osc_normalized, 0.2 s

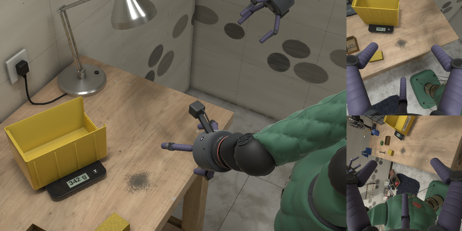R 435 -173 325, 44 73 -53, 65 -66 -37, 102. L 379 301 294, 71 -33 -63, -7 -91 40, 102. Camera 81 955 1073, 33 -65 -69, -88 -48 3

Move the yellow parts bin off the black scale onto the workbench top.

[0.000, 0.000, 0.000, 0.000, 0.000, 0.000, -1.00, 0.106, -0.016, -0.013, 0.073, 0.041, -0.042, -1.00]
